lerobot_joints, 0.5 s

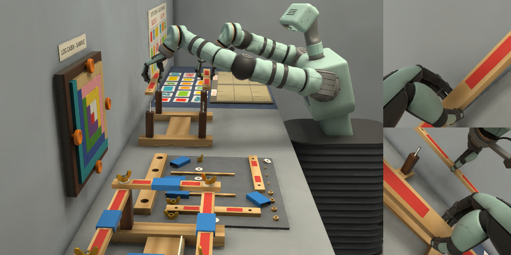R joints 124 26 -67 81 109 -116 116, 551 96 225, 0 0 -100, 100 4 0, 25, tips 12 19 104, 17 56 105, 3 57 105. L joints 114 41 -63 45 98 -92 59, 756 160 224, 0 -1 -100, -100 -4 0, 25, tips 13 -20 104, 17 -57 105, 3 -57 105. Torso joints 135. Base. Camera 473 1844 625, 7 -94 -33, -100 -8 0
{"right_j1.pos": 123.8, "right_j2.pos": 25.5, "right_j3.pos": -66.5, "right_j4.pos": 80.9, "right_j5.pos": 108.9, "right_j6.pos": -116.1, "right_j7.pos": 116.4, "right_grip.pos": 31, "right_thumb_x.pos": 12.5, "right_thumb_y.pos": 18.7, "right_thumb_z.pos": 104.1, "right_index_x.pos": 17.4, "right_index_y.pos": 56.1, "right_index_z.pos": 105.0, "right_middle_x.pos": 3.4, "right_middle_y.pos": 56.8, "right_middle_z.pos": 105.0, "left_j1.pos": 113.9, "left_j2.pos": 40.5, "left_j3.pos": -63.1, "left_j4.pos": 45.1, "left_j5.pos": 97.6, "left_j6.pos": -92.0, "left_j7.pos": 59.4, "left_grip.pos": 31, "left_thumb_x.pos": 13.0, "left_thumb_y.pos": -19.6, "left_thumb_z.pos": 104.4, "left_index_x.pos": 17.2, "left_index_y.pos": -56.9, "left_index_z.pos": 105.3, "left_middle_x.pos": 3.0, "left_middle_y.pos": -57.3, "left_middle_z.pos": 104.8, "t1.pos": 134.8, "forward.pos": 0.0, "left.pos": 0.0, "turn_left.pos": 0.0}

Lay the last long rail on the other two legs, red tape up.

{"right_j1.pos": 124.0, "right_j2.pos": 25.3, "right_j3.pos": -66.6, "right_j4.pos": 80.6, "right_j5.pos": 108.9, "right_j6.pos": -116.1, "right_j7.pos": 116.4, "right_grip.pos": 13, "right_thumb_x.pos": 13.7, "right_thumb_y.pos": 34.6, "right_thumb_z.pos": 100.1, "right_index_x.pos": 17.7, "right_index_y.pos": 44.6, "right_index_z.pos": 101.8, "right_middle_x.pos": 3.6, "right_middle_y.pos": 51.5, "right_middle_z.pos": 103.4, "left_j1.pos": 113.8, "left_j2.pos": 40.8, "left_j3.pos": -63.0, "left_j4.pos": 45.3, "left_j5.pos": 97.7, "left_j6.pos": -92.0, "left_j7.pos": 59.4, "left_grip.pos": 13, "left_thumb_x.pos": 14.6, "left_thumb_y.pos": -36.7, "left_thumb_z.pos": 100.1, "left_index_x.pos": 16.9, "left_index_y.pos": -45.3, "left_index_z.pos": 102.1, "left_middle_x.pos": 3.3, "left_middle_y.pos": -51.4, "left_middle_z.pos": 102.9, "t1.pos": 134.9, "forward.pos": 8.2, "left.pos": -40.2, "turn_left.pos": 0.0}
